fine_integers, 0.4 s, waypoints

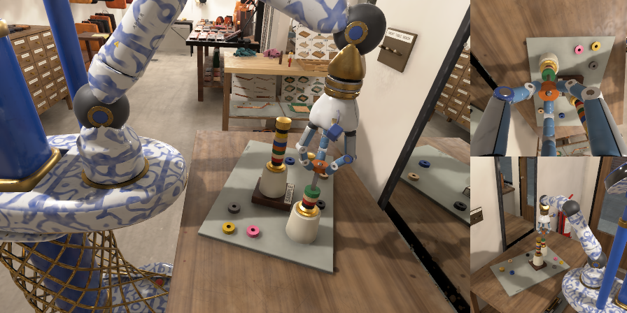R 531 -113 1082, 0 1 -100, -64 77 1, 28, tips 0 -22 147, 19 11 146, -19 11 146. Base. Camera 323 -561 1382, 6 84 -54, 100 -3 6
53104,-11313,108218,10656,-29529,-131,2826,0,-2212,14655,1932,1118,14644,-1891,1112,14613,0,0,0

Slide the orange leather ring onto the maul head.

53091,-11308,103670,10669,-29543,-117,1329,0,-892,14107,274,168,13844,-342,238,13807,6,-16,0
